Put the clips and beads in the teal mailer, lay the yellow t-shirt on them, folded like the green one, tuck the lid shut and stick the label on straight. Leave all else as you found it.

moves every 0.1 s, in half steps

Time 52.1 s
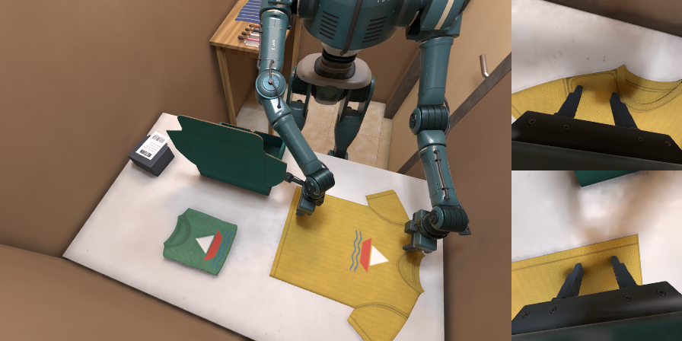C561 R531705327488599504534500594051e505625387 L617705296503600499466500406051e623646371

R500508502 L500506500
R500508502 L500506500
R498508500 L500508500
R498508501500500500490 L500508500500500500490
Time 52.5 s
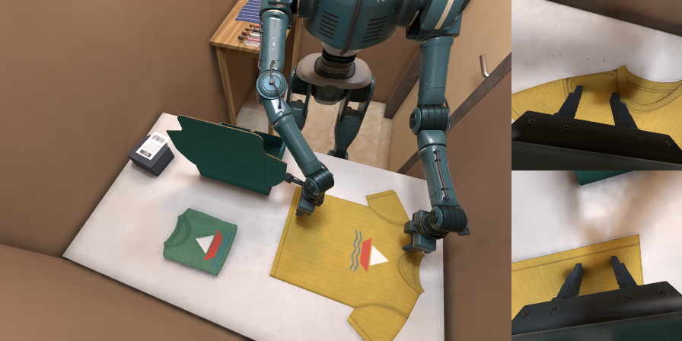C561 R531706327488599504534501594051e505626387 L617706296503600498466500406051e623646371

R500508502500500500490 L500508500500500500490
L500508502502500500496
L501508502502500500503
R500508502502500500494 L501508502502500499493
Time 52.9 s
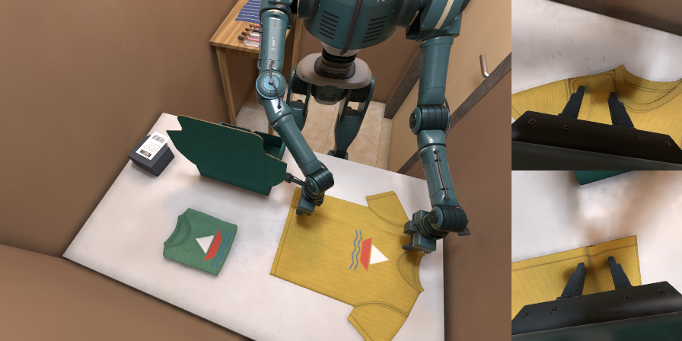C561 R531706327488599503534501594042e505626388 L616706296503600498466499406044e623646371

L501510502500500498490
L501510502500500500496
L501508502502500500503
R500508502502500500493 L501508502502500499493
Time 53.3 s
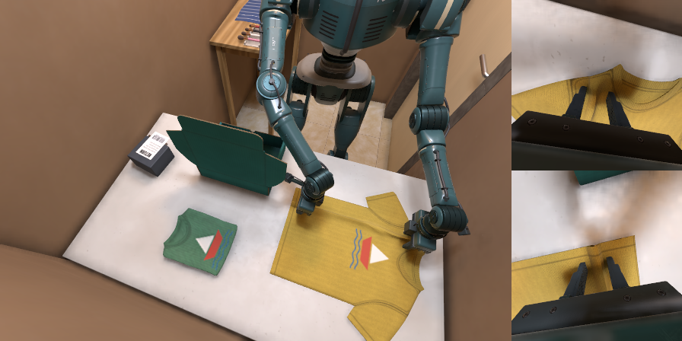C561 R531706327488599503534501594036e505626387 L616706296503600498466499406037e623646371

L501510502502500499490
hold
L501508502502500500503
R500506502500500500493 L501508502502500500495
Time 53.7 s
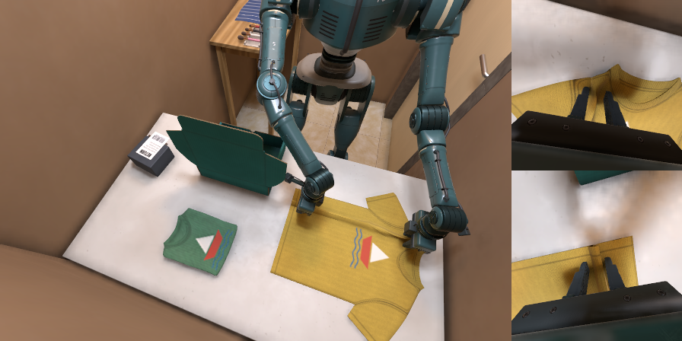C561 R531706327488599504534501594029e505626387 L616706296503600498466499406029e623646371

hold
R498508501
L501510502500500498500
R498508501502500500493 L501510502500500498492
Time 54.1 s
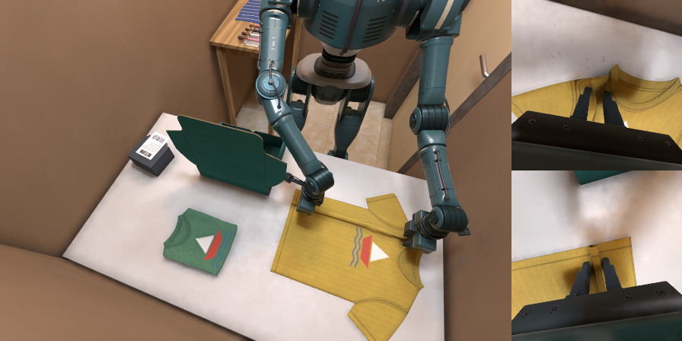C561 R531706327488599503534501594023e505626388 L616706296503600498466499406023e623646371

hold
hold
L501508502
R500506502502502500493 L501508502502500500494
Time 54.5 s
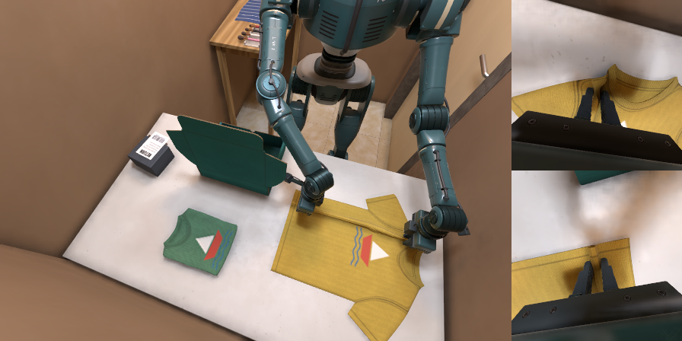C561 R531706327488599503534501594013e505626387 L616706296503600498466499406012e623646371

R500508502
L501510502
hold
R500506502500500500495 L501510502502500499495
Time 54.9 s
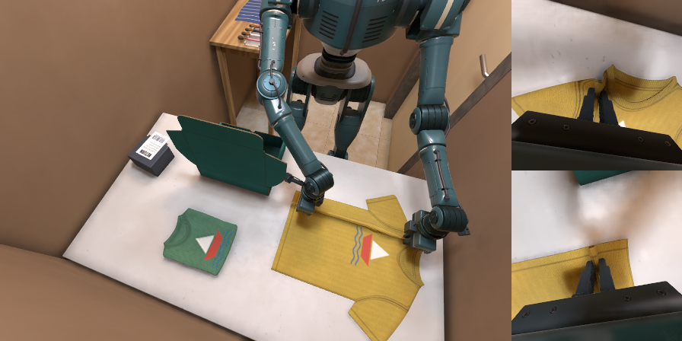C561 R531706327489599504534501594007e505626387 L616706296503600498466499406007e623646371

R500508502500500500495 L501508502502500499495
R498508500
hold
L502510500
